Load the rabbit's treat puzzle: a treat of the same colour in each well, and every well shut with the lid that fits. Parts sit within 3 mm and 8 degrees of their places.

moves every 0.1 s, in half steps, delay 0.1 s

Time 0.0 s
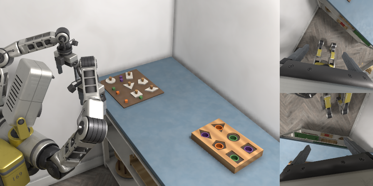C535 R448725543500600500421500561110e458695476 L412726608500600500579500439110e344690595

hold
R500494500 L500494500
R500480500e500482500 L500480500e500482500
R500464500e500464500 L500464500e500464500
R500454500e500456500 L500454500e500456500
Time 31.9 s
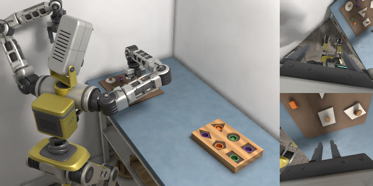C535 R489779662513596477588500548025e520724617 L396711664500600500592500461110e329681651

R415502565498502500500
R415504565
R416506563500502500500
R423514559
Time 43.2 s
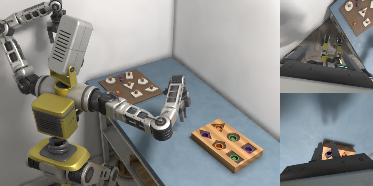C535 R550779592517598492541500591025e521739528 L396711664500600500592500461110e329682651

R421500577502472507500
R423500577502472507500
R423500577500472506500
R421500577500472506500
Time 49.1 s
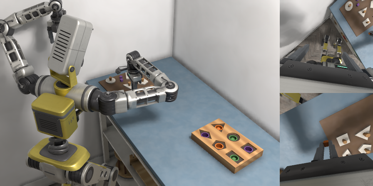C535 R493780649500600500471500596016e534741591 L396711664500600500592500461110e329681651

R581500424498532500500
R581500424498532500500
R579500425500532500500
R579500425500532500500
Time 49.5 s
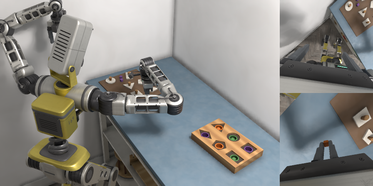C535 R511780632500600500495500600016e536740566 L396711664500600500592500461110e329681651

R581500425500532500500
R581500425498532500500
R581500425498530500500
R579500425500530498500e470496424
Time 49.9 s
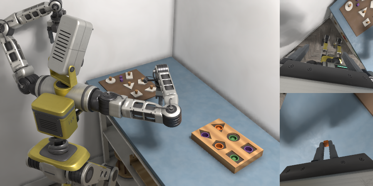C535 R526780617499600500516500599016e532739549 L396711664500600500592500461110e329681651

R579500425500532498500e467502434
R581500425500532500500
R581500425498532500500
R579500425498532500500
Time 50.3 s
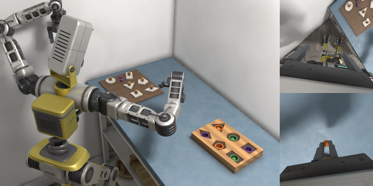C535 R544780601499600500540500592016e525739534 L396711664500600500592500461110e329682651

R579500425498532500500
R581500425500532498500e486504480
R581500425500532498500
R579500425500532500500
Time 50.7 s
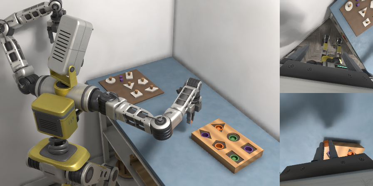C535 R562780584499600500561500579016e520738527 L396711664500600500592500461110e329681651

R579500425498530500500
R581502425499528498500
R580504427499526498500
R574508434499518498500
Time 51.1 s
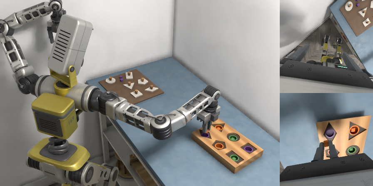C535 R581780565499600500579501562016e521737528 L396711664500600500592500461110e329681651

R564514444500510498500e517506523
R545520462
R523524481
R509524496498500500500
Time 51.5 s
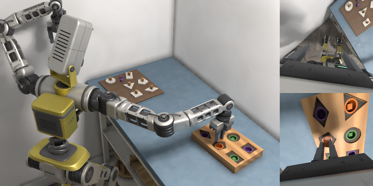C535 R591784556500600500581500558016e523738532 L396711664500600500592500461110e329681651

R502520500
R500512502
hold
hold
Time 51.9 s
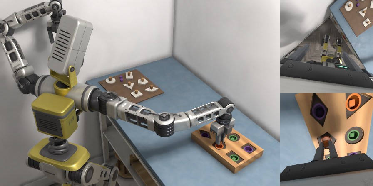C535 R591787556500600500582500558016e523738532 L396711664500600500592500461110e329681651

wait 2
R502506500
R502514499
R502518499
R500520500
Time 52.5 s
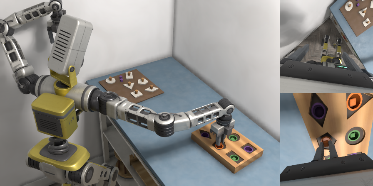C535 R591790556500600500582500558016e524738532 L396711664500600500592500461110e329681651

R500516500
R500512500500500500510
R500506500500500500504
hold
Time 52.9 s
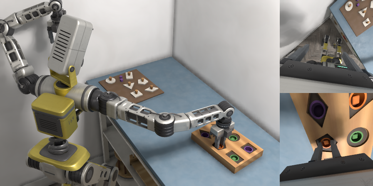C535 R591792556500600500582501558022e524738532 L396711664500600500592500461110e329681651

hold
hold
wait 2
R500478500
R497458503
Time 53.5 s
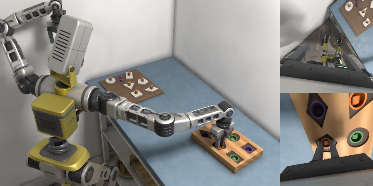C535 R592791556500600500582500558020e524738532 L396711664500600500592500461110e329681651

R480446524
R461446548
R448462567500502500500e494502490
R439484579500504500500e496508493
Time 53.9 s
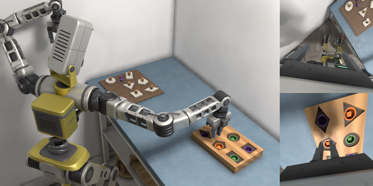C535 R586781563500600500582500558020e523737531 L396711664500600500592500462110e329681651

R435496585501506502500
R435498585503510503500
R435500587503514503500
R433502586503516503505
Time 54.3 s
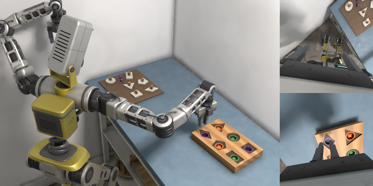C535 R570779584499600501586500551020e523738531 L396711664500600500592500461110e330682651

R433502586503516503500
R435500585503516503500
R435500585503516503500
R435500585504516501500
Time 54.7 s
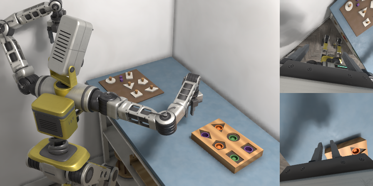C535 R555780603498600503591500541025e526738537 L396711664500600500592500461110e330682651

R435500587504516501500
R435500587503516503500
R435500585503516503500
R435500585504516501500
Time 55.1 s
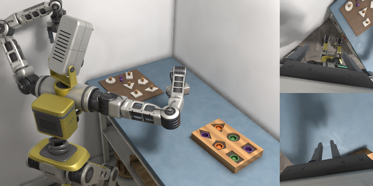C535 R541780621498600506596501530025e532739549 L396711664500600500592500461110e329682651

R435500585504516501500
R435500585504516501500e517500579 Le500500502
R437500585504516501500e512496582
R437498585504516501500
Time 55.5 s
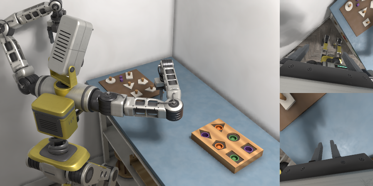C535 R527779640498600508598500518025e536740566 L396711664500600500592500461110e329682652

R435500585504516501500
R435500585504516501500
R435500585504516501500
R435500585504516501500
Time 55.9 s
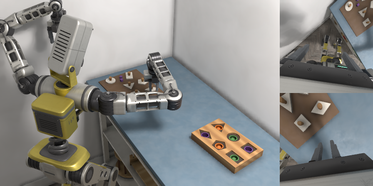C535 R514779657499599510600501507025e536741581 L396711664500600500592500461110e329682652

R437500585504516499500
R435500585504516499500
R435500587504516499500e462490592
R435500587504516501500
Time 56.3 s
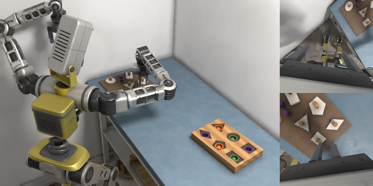C535 R500780675500599513600500495025e531741602 L396711664500600500592500461110e329682652

R435500585504516501500
R438500583502516499500
R437498585504516499500
R435500585504514499500
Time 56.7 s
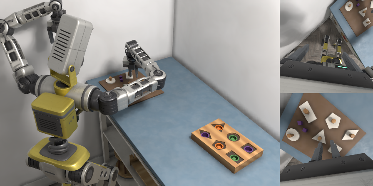C535 R486779694502599514598500483025e519739621 L396711664500600500592500461110e329681652

R435504585504512499500
R438510583504512499500
R445518573
R456526561502504500500
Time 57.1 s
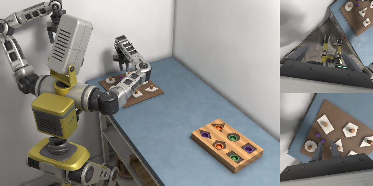C535 R472781712504599516596500473025e501738637 L396711664500600500592500461110e329681652

R474530539
R489530518
R499526506
R501522502
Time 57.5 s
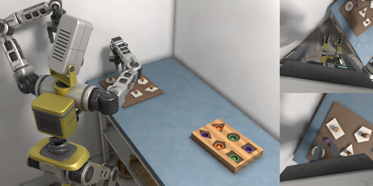C535 R467787720504599516596500472025e489739643 L396711664500600500592500461110e329681652

hold
hold
R500500498
hold
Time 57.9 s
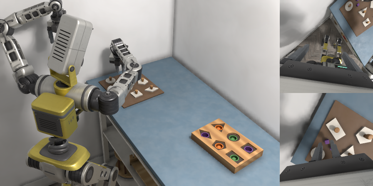C535 R467789720504598517596501472025e489741643 L396711664500600500592500461110e329681652

hold
hold
R500514500
R499526498
R499530496
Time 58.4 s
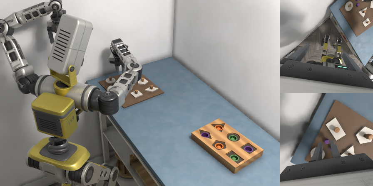C535 R467790720504598517596501472025e489741643 L396711664500600500592500461110e329681652

R500526498
R500522500
R500520500
hold
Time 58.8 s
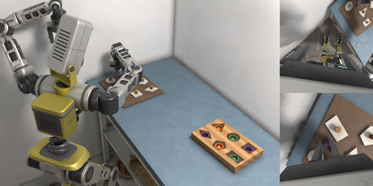C535 R467796719504599517596501472025e490744642 L396711664500600500592500461110e329681652

hold
R500500500500500500490
hold
hold
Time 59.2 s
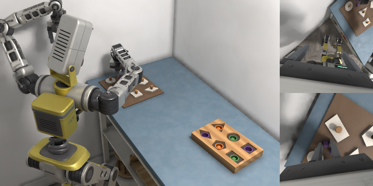C535 R467798719504598517596501472016e490745642 L396711664500600500592500461110e329681652

R500500500500500500497
hold
R500500500500500500496
R500500500500500500508
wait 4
R500480500
R503456497
R515434481
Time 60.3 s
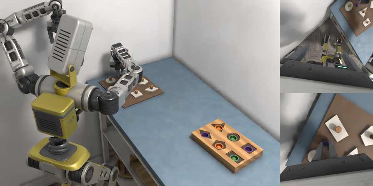C535 R467793719504598517596501472016e491743642 L396711664500600500592500461110e329681652

R528428462
R546440441500502500500
R557462428498504500500
R564482419498506500500
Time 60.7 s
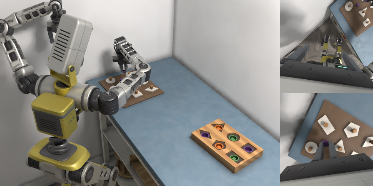C535 R476780707505598517596500471016e505738634 L396711664500600500592500461110e329681652

R565494415500510500500
R567500414498512501500
R567502414498514501500
R565504413498514501500
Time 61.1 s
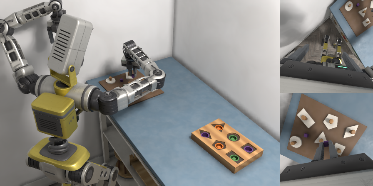C535 R489779691506598517593500464016e518739622 L396711664500600500592500461110e329681652

R565502413498514500500
R567500416498514500500
R567502416500514500500
R567502416500514500500
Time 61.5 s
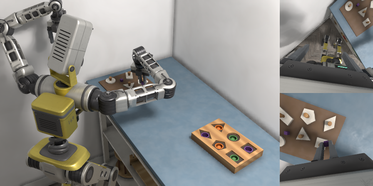C535 R503780672508598516589500455016e530740603 L396711664500600500592500461110e329681652

R565500415498514500500
R565500415498514500500
R567500416500512500500
R567500416500512502500
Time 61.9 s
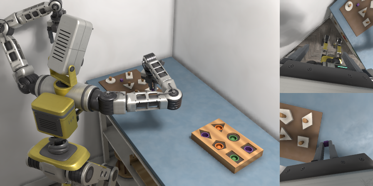C535 R520780651510598515583500445016e536741576 L396711664500600500592500461110e329681652

R565500415498514501500
R564500417498514500500
R567500416500514500500
R567500416500514500500
